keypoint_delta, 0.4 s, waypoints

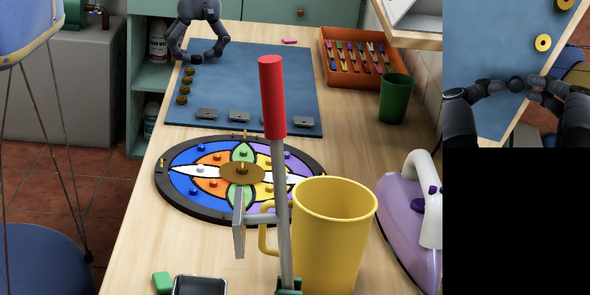R -20 663 1766, -1 100 0, -96 -1 -29, 38, tips 0 -31 159, 15 29 160, -15 29 160. Base. Camera 1522, 3 46 89, 100 -7 0

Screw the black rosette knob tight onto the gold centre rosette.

R500502500496499499506500502t500506500i500496500m500496500 B500500500
